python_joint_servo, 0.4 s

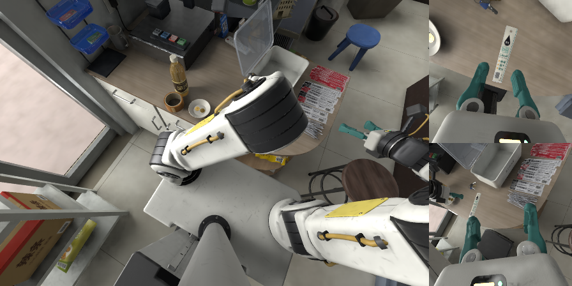R joints 51 -6 14 138 -113 -59 -115, 387 -236 300, 59 52 -61, 60 -80 -10, 72. L joints -74 36 -60 128 46 29 172, 405 93 140, 22 10 -97, 19 -98 -6, 37. Torso joints 643. Camera -9 25 759, 32 17 -93, 47 -88 0
right.servo_j([0.882, -0.097, 0.236, 2.405, -1.967, -1.026, -2.000])
right.gripper.move(0.072)
left.servo_j([-1.298, 0.626, -1.051, 2.240, 0.802, 0.503, 3.010])
left.gripper.move(0.037)
torso.move(0.643)

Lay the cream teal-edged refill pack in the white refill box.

right.servo_j([0.887, -0.196, 0.229, 2.338, -2.033, -1.120, -1.845])
left.servo_j([-1.305, 0.620, -1.060, 2.241, 0.790, 0.508, 3.019])
torso.move(0.599)
